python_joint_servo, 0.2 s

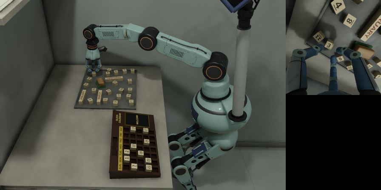R joints 24 60 30 4 78 -119, 628 -280 65, 4 -2 -100, -8 100 -2, 32, tips 0 -37 147, 15 9 149, -15 9 149. Torso joints 198. Base. Camera 443 1186 960, -7 -80 -60, -100 7 2
arm.servo_j([0.411, 1.048, 0.526, 0.072, 1.359, -2.073])
arm.gripper.move(0.032)
arm.move_thumb(0.000, -0.037, 0.147)
arm.move_index(0.015, 0.009, 0.149)
arm.move_middle(-0.015, 0.009, 0.149)
torso.move(0.198)
base.move(0.000, 0.000, 0.000)

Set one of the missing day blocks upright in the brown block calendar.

arm.gripper.move(0.025)
arm.move_thumb(0.000, -0.038, 0.147)
arm.move_index(0.010, 0.006, 0.147)
arm.move_middle(-0.009, 0.006, 0.147)
